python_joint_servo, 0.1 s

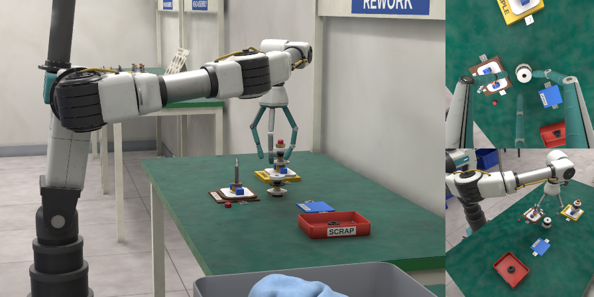R joints 104 -3 -90 53 -84 94 -69, 612 166 115, 0 0 -100, 58 -82 -1, 65, tips 0 -38 200, 34 19 200, -34 20 200. Torso joints 248. Camera -47 -1779 533, 25 95 -19, 97 -26 0
arm.servo_j([1.822, -0.057, -1.571, 0.918, -1.470, 1.635, -1.209])
arm.gripper.move(0.065)
arm.move_thumb(0.000, -0.038, 0.200)
arm.move_index(0.034, 0.019, 0.200)
arm.move_middle(-0.034, 0.020, 0.200)
torso.move(0.248)

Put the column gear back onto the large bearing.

arm.servo_j([1.779, -0.051, -1.594, 0.908, -1.499, 1.591, -1.299])
arm.move_thumb(0.000, -0.039, 0.200)
